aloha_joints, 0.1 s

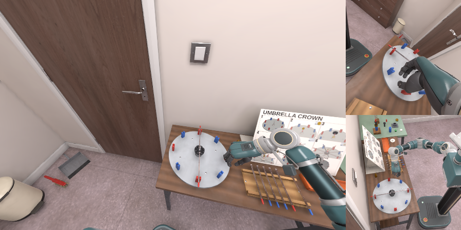R joints 39 49 -37 103 94 -88 -60, 456 -150 120, 0 0 -100, -16 99 0, 14, tips 15 32 125, 24 61 125, 6 61 126, -10 40 66, -21 39 60. Torso joints 660. Base. Camera 132 25 638, 70 26 -67, 34 -94 0
[0.687, 0.850, -0.645, 1.795, 1.642, -1.529, -1.052, 0.15, 0.015, 0.032, 0.125, 0.024, 0.061, 0.125, 0.006, 0.061, 0.126, -0.010, 0.040, 0.066, -0.021, 0.039, 0.060, 0.660, 0.000, 0.000, 0.000]

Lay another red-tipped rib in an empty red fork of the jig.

[0.669, 0.934, -0.593, 1.674, 1.711, -1.580, -1.226, 0.15, 0.015, 0.032, 0.125, 0.024, 0.061, 0.125, 0.006, 0.061, 0.126, -0.010, 0.041, 0.066, -0.021, 0.039, 0.060, 0.660, 0.000, 0.000, 0.000]
